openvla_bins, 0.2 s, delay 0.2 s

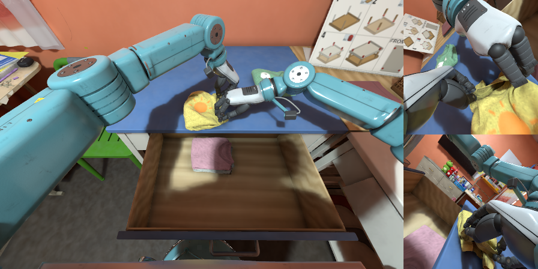R 71 -55 482, -41 52 75, -91 -25 -32, 0, tips 15 46 122, 23 55 125, 5 57 125. L 68 -143 542, -24 52 82, -94 8 -32, 0, tips 14 -45 122, 22 -55 125, 3 -53 124. Base. Head 0 55. Camera 1181, 0 -57 -82

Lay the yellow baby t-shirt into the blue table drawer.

131 128 128 128 132 125 0 125 110 138 129 141 135 127 135 131 130 128 128 129 131 126 0 125 146 138 129 115 135 128 120 132 128 128 128 128 128
